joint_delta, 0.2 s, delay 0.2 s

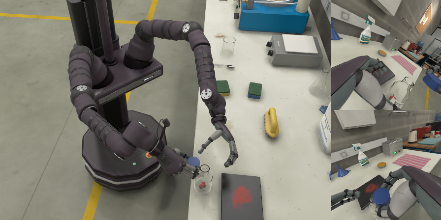R joints 27 71 67 35 131 -47 -161, 869 -168 188, 14 69 -71, 98 -20 0, 41, tips 14 11 139, 24 67 141, 6 67 140, -9 36 57, -23 36 51. L joints 2 61 25 64 15 -1 14, 861 -44 118, 29 -85 -45, -95 -31 -2, 101, tips 15 16 140, 21 -99 141, 4 -100 140, -12 -100 136, -28 -103 121. Torso joints 527. Camera 1390 -688 1209, -56 43 -71, 61 79 -1

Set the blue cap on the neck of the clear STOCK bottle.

R498519507467509493464485t501515498i499491497m500493498r500499501l500499501 L534565558458463510475499t500499500i500500500m500499500r500500500
